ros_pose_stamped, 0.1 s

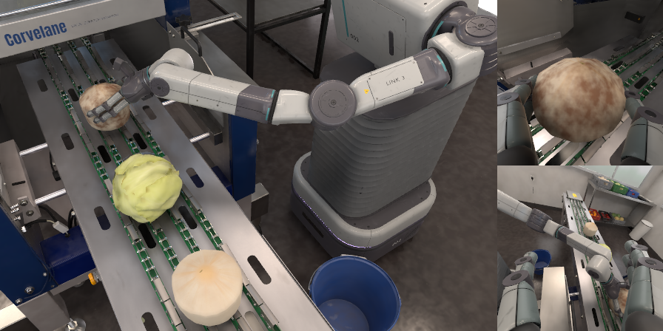R 550 -197 1106, 29 87 -39, 93 -17 31, 126, tips 0 -75 146, 12 74 147, -12 74 147. L 845 -256 811, 67 -54 -50, -63 -78 0, 111, tips 0 64 146, 12 -64 147, -12 -63 147. Camera 974 657 1472, -36 -57 -73, -85 53 1
right_pose: {position: {x: 0.5502, y: -0.1971, z: 1.1064}, orientation: {x: -0.582, y: -0.599, z: -0.496, w: 0.240}}
right_gripper: {position: 0.1261}
right_thumb: {thumb_x: 0.0000, thumb_y: -0.0749, thumb_z: 0.1456}
right_index: {index_x: 0.0115, index_y: 0.0736, index_z: 0.1467}
right_middle: {middle_x: -0.0115, middle_y: 0.0736, middle_z: 0.1467}
left_pose: {position: {x: 0.8452, y: -0.2559, z: 0.8110}, orientation: {x: 0.817, y: -0.289, z: 0.470, w: 0.165}}
left_gripper: {position: 0.1106}
left_thumb: {thumb_x: 0.0000, thumb_y: 0.0638, thumb_z: 0.1459}
left_index: {index_x: 0.0115, index_y: -0.0644, index_z: 0.1468}
left_middle: {middle_x: -0.0115, middle_y: -0.0633, middle_z: 0.1469}

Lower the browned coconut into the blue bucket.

right_pose: {position: {x: 0.5488, y: -0.1964, z: 1.1073}, orientation: {x: -0.581, y: -0.599, z: -0.496, w: 0.239}}
left_pose: {position: {x: 0.8308, y: -0.2456, z: 0.8699}, orientation: {x: 0.816, y: -0.289, z: 0.472, w: 0.166}}
left_gripper: {position: 0.0957}
left_thumb: {thumb_x: 0.0000, thumb_y: 0.0284, thumb_z: 0.1465}
left_index: {index_x: 0.0115, index_y: -0.0335, index_z: 0.1488}
left_middle: {middle_x: -0.0115, middle_y: -0.0324, middle_z: 0.1481}
